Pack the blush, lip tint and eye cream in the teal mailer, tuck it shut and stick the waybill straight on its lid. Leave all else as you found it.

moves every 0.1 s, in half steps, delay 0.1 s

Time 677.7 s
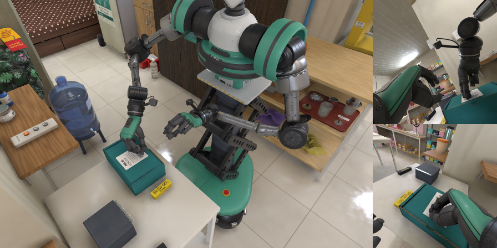C546 R452683392531591472437497422000t516540624i523550625m506547622r490541560l478540554e440641509 L481668400430539440521592534024t515473624i523434625m506434626r490460566l479461560e596667396

R500496503t500503499i500498500m500503502 L500496497t500502500i500497500m500497500
R500476503t500492501i502509502m501513505r500500501l500500501e490484499 L503492497t500508500i500492500m500492500
R497454503t499473502i502527503m501531505r500499503l500500502 L504490498t500513500i500487500m500487500
R498444509t500461500i500540499m500539501r500498504l500500503 L506490500t500516500i500484500m500484500
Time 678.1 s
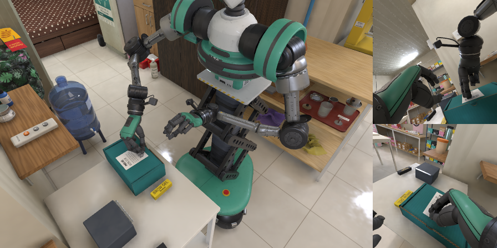C546 R452681393531591473437498422000t516540624i524553626m506552625r490541561l478540555e439639509 L481667399430539440521592534030t515476624i523430626m506430626r490460566l479461560e597667396

R494448519t500469499i500534498m499527499l500500502 L506490500t500518500i500483500m500483500
R491456529i499519496m500517497r500500502l500500502 L506490500t500515500i500485500m500486500
R484458544 L504490498
R479458558r500501502l501499502 L505490497
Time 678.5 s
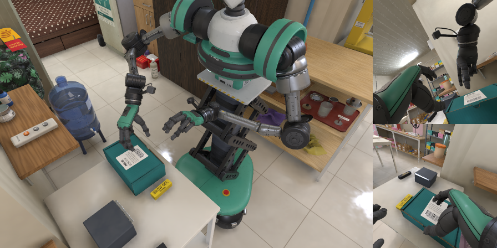C546 R451670398531591472437498422076t516501625i524593626m506592626r490540565l478540558e436633515 L482665399430539440521592534075t515498625i523407626m507408626r490460566l479461560e598666395

R476454571 L505490497
R475450576 L506492500
R475450576 L503494500
R477456570501500498500
